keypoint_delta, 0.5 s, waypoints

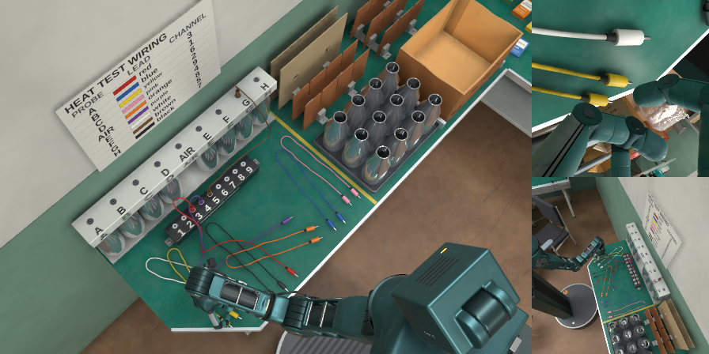R -93 1469 208, 47 84 -28, 72 -55 -42, 32, tips 0 30 106, 19 11 137, -19 11 137. Base. Camera 1505, 1 92 39, 100 -1 0

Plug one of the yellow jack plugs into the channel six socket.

R501538499501498501495504504t500499499i500500500m500500499 B500500500
